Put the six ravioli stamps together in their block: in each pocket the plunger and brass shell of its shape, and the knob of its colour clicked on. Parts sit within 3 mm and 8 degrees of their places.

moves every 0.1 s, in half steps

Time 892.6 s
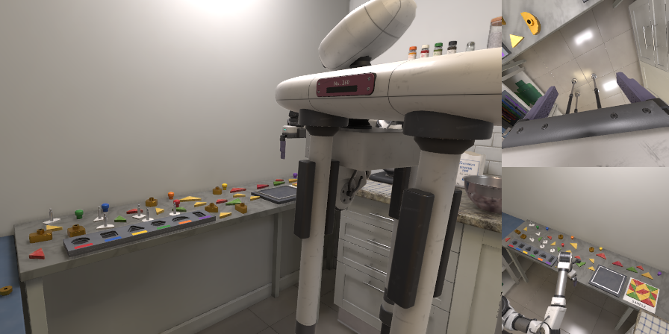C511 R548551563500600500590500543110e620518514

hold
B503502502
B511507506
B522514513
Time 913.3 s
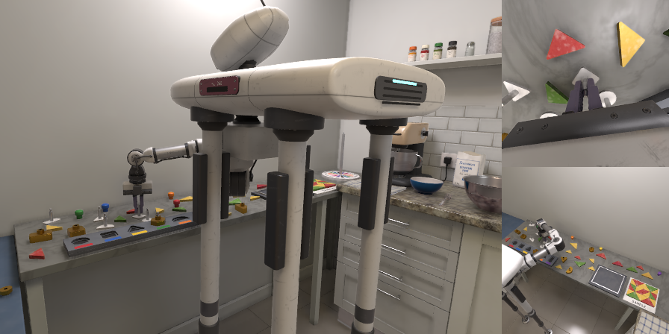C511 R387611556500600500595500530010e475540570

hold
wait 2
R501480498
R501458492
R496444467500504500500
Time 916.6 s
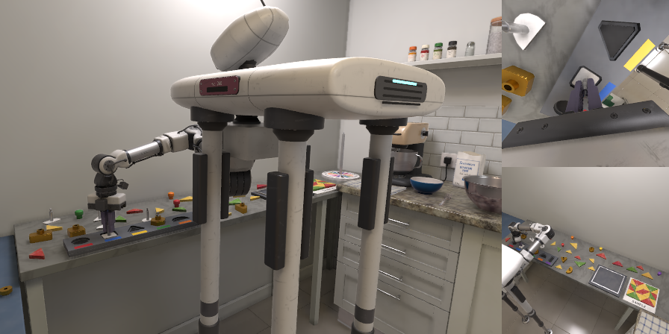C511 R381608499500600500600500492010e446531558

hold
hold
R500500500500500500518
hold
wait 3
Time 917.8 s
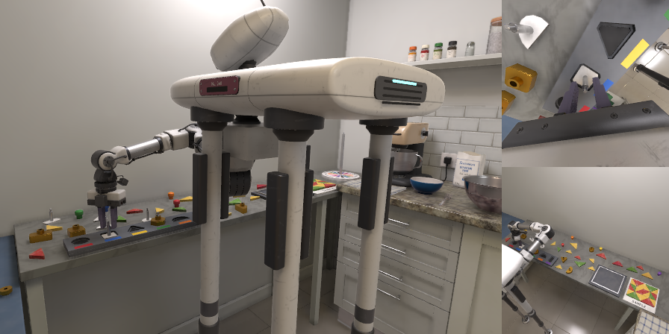C511 R381605499500600500600500492028e447529558

R484422518500492500519e509480497
R463440534500488500500e501496498
R442470554500486500500
R429494567500484500500
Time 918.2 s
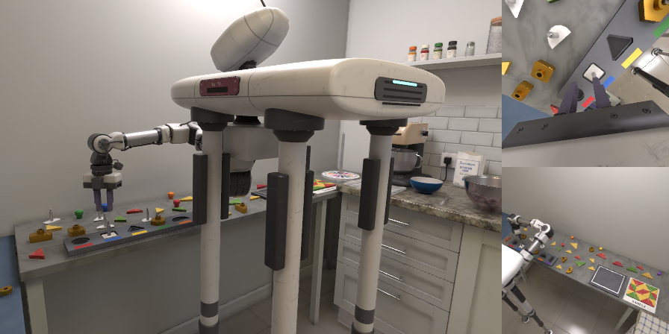C511 R374591505500600500600500499028e448527558

R422512575500484500500
R420522576502484501500
R420524576502486501500
R420524576502486501500
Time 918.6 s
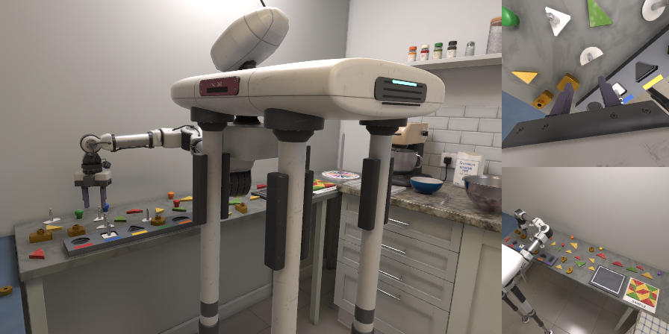C511 R359594520501600500599499510047e441533556

R420524576501484503500
R420526576501484503500
R420526576501484503500
R420526576500486500500
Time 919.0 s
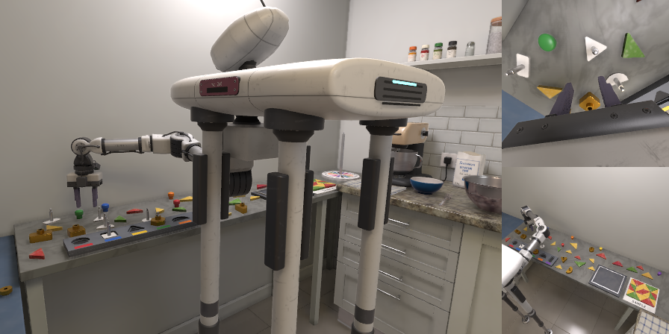C511 R343598535500600500598500521047e432539551

R423526571500486500500
R432526566502488501500
R447526552504490501500
R463522534501494503500
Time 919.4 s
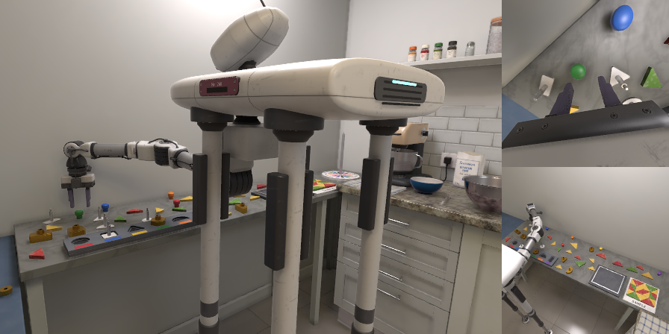C511 R330603548501600500596499529047e419546541

R480516516501496503500
hold
hold
hold
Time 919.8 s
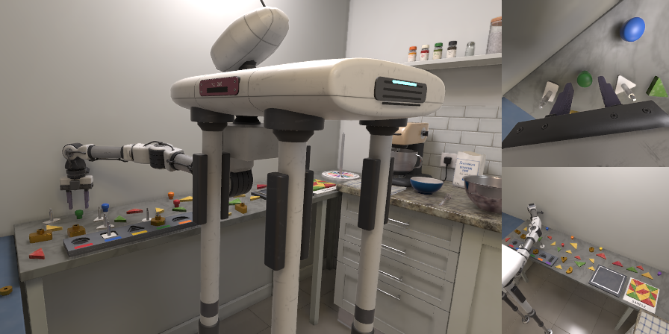C511 R327605550500600500595500531047e417547538

hold
hold
R497514501
R497528501
R497538501
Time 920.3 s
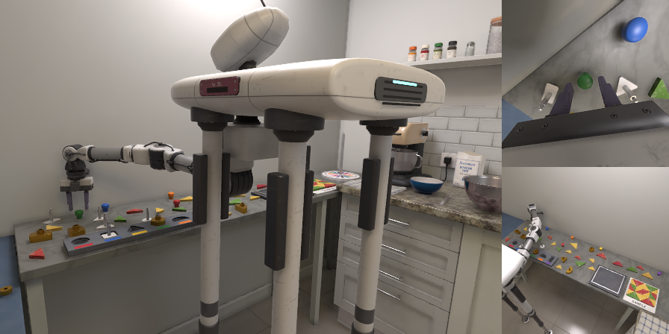C511 R327608550500600500595500531047e417549538

R498534499500500500460
R500522500500500500460
R500510500500500500460
R500502500500500500460
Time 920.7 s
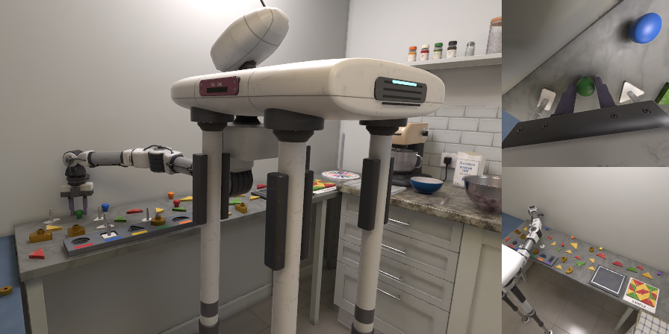C511 R327612551500600500595500531031e417551538

R500502500500500500469
hold
hold
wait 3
R500482500
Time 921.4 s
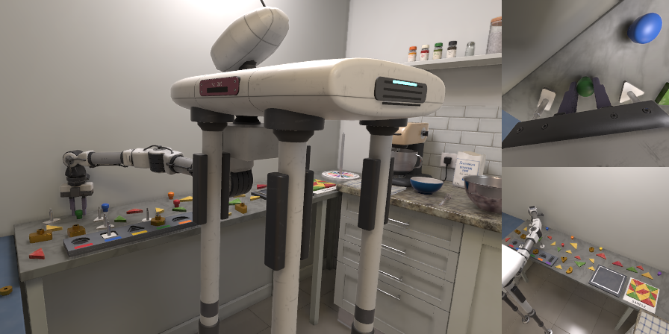C511 R327612551500600500595500531028e417551538

R503460499
R509434497
R523422495
R549428487
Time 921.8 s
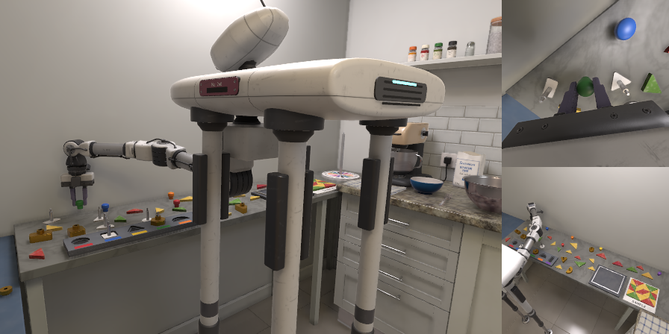C511 R330600550500600500595500531028e419545540

R579446478
R601470475
R609484471
R609494469
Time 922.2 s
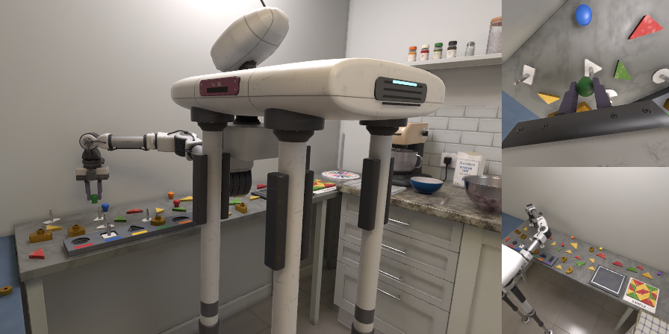C511 R349594544499600501595500531028e437538554

R609496469
R611496470
R611496470
R609496471
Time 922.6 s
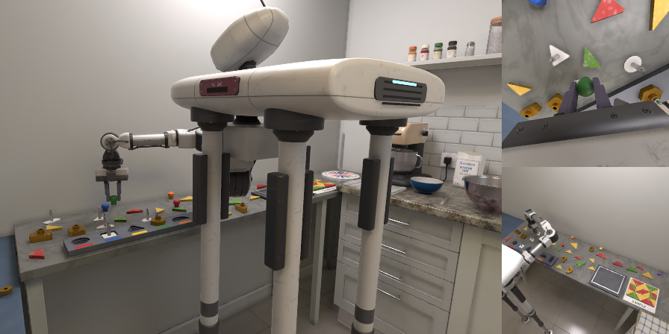C511 R371593539499600500595500531028e456534563

R609496471
R609496469
R609498469
R609498471
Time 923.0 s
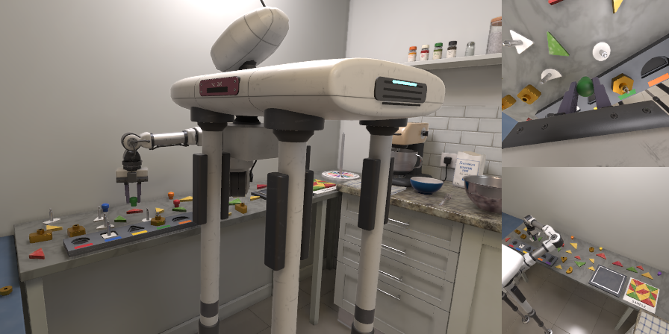C511 R393593533500600500595500531028e474531567

R608498473500500500500
R600498472e587486500
R586502476
R563506483
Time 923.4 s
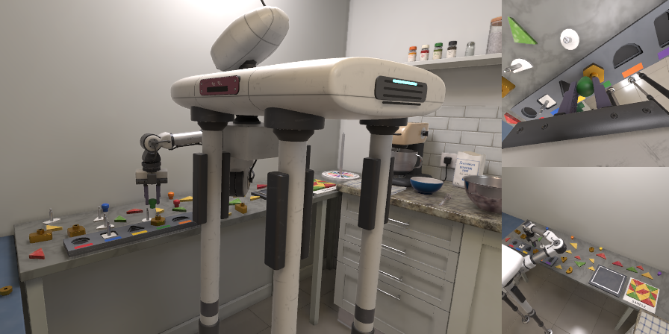C511 R412593528499600501595500531028e491529568

R539510490
R519508494
R505506497
hold
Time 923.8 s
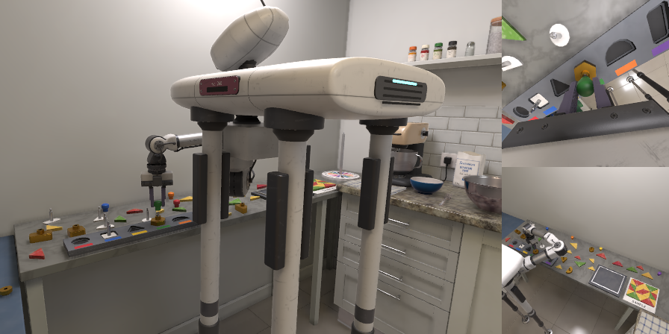C511 R415594526500600500595500531028e496529568

hold
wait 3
R500504500
R501508498
R501512498
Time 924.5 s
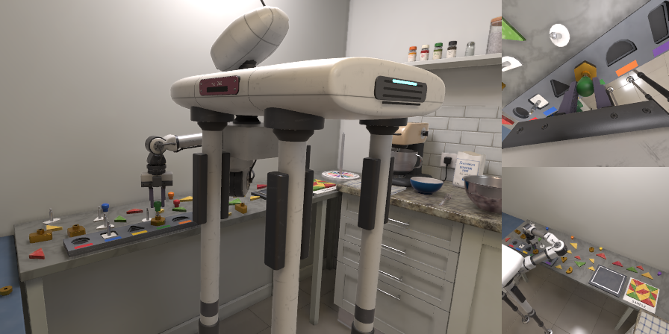C511 R415595526500600500595500531028e495530568

R500512500
R500516500
R500518500
R500514500
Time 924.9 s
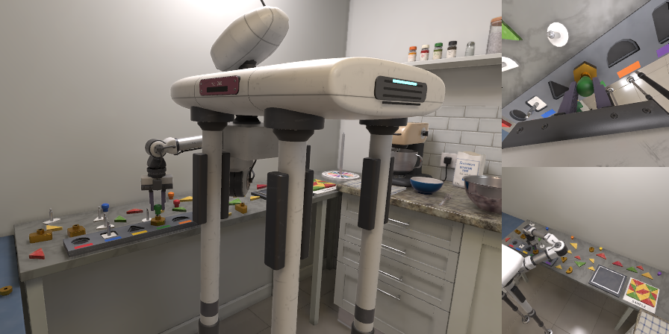C511 R415597526500600500595500531028e495531568

hold
hold
R500512500
R500522500
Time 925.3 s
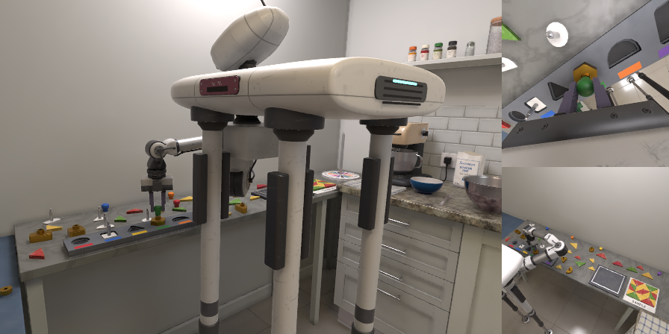C511 R415599526500600500595500531028e495531568

R500528500
R500534500
R500536500
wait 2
R500520500
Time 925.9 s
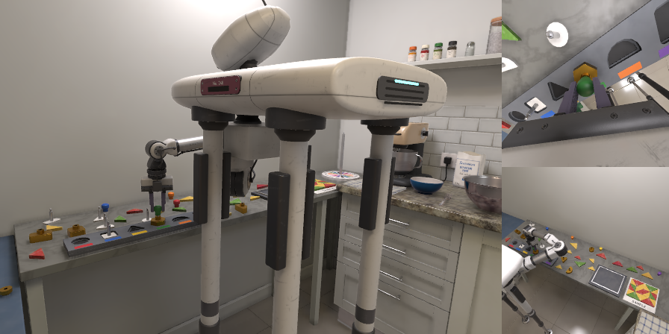C511 R415599526499600501595500531028e494531568

R500504500500500500519
R500502500
hold
hold
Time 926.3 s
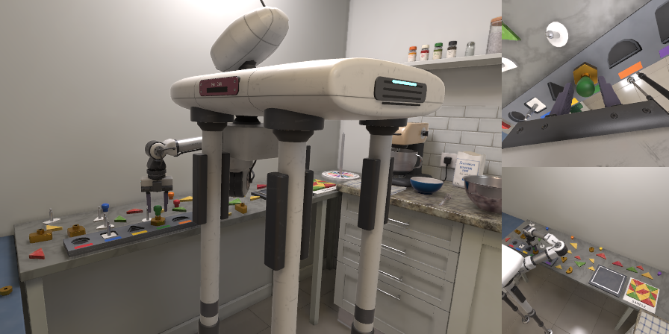C511 R415599526500600501595500531047e495532568

R500496500
R499482502
R499464502
R498444506
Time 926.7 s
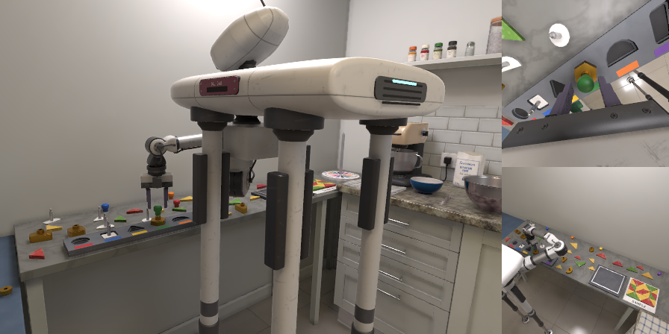C511 R415594526499600501595500531047e495530568

R492436512500500500481
R476456528
R460488544
R449522557
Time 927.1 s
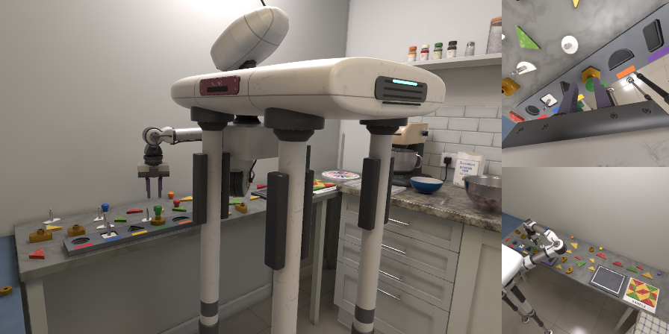C511 R410587533499600500595500531028e494527567

R445544564
R449552559500500500500
R459552547
R473542531500500500500
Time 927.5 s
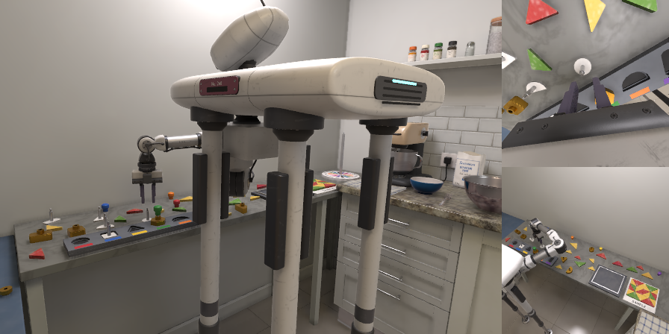C511 R400597544500600500595500531028e488533569

R484532516
R494516506
hold
hold
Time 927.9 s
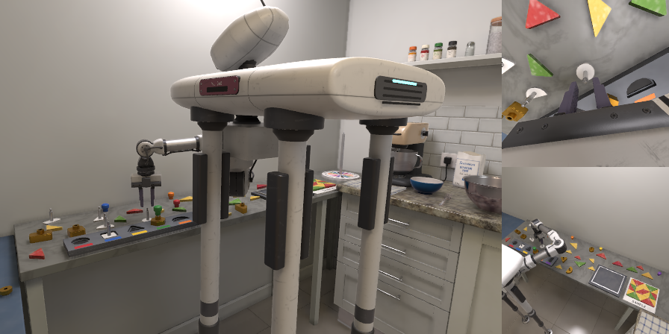C511 R399600545500600500595500531028e486536570

hold
hold
R500522500
R500542500
R500554500
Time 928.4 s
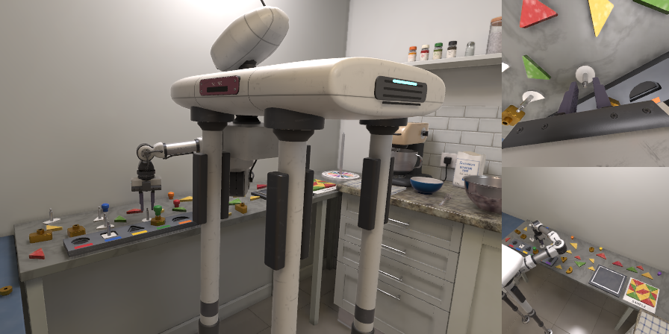C511 R399605545500600500595500531028e486537570

R500550500500500500472
R500534500
R500516500
hold
